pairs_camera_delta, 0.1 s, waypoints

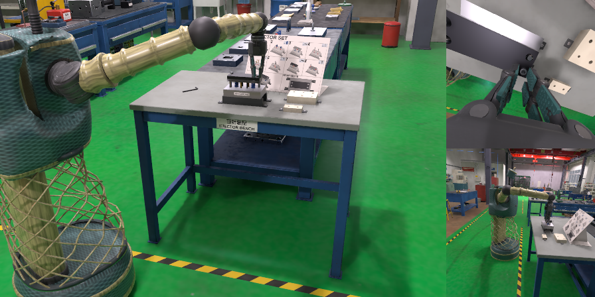R 159 -353 2034, 1 93 37, 98 7 -20, 18. Base. Camera 706, -3 -90 -42

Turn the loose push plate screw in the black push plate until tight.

position x=+9 y=+0 z=+0 rotation rx=-1.2 ry=-32.8 rz=-15.4 grip=-1 | base forward=+0 left=+0 turn_left=+0.0
